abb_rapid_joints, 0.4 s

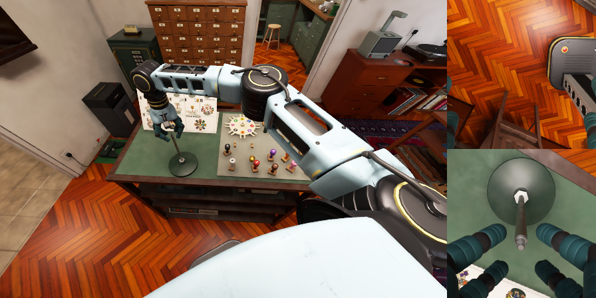R joints 95 6 -99 56 99 -86 -40, 565 -24 198, -1 0 -100, 1 100 0, 24, tips 19 -20 131, 19 20 131, -19 20 131, -19 -20 131. L joints 37 130 -21 113 -53 97 -85, 292 451 398, 0 0 -100, 0 -100 0, 112, tips 19 66 131, 19 -66 131, -19 -66 131, -19 66 131. Torso joints 749. Base. Head -26 52. Camera 120 -30 621, 55 -27 -79, -44 -90 0
T_ROB_R: MoveAbsJ [95.0,5.9,-98.7,55.6,99.0,-86.3,-40.2], vmax, fine, tool0;
T_ROB_R: g_MoveTo 23.5;
T_ROB_R: Set_thumb [18.7,-19.8,130.7];
T_ROB_R: Set_index [18.6,19.9,131.3];
T_ROB_R: Set_middle [-18.6,19.9,131.2];
T_ROB_R: Set_ring [-18.6,-19.9,131.0];
T_ROB_L: MoveAbsJ [37.5,129.6,-20.9,113.1,-52.8,97.2,-84.8], vmax, fine, tool0;
T_ROB_L: g_MoveTo 111.7;
T_ROB_L: Set_thumb [18.6,66.1,131.0];
T_ROB_L: Set_index [18.6,-66.1,131.0];
T_ROB_L: Set_middle [-18.6,-66.1,131.0];
T_ROB_L: Set_ring [-18.6,66.1,131.0];
Set_torso [748.6];
Set_base [0.0,0.0,0.0];
Set_head [-25.9,52.5];

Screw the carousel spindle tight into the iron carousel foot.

T_ROB_R: MoveAbsJ [94.6,4.3,-97.5,56.3,97.8,-86.9,-95.2], vmax, fine, tool0;
T_ROB_R: g_MoveTo 23.6;
T_ROB_R: Set_thumb [18.7,-19.8,130.8];
T_ROB_R: Set_index [18.6,20.0,131.3];
T_ROB_R: Set_middle [-18.6,20.0,131.2];
T_ROB_R: Set_ring [-18.6,-20.0,131.0];
T_ROB_L: MoveAbsJ [37.4,129.7,-20.7,113.0,-52.7,97.4,-84.8], vmax, fine, tool0;
Set_torso [747.4];
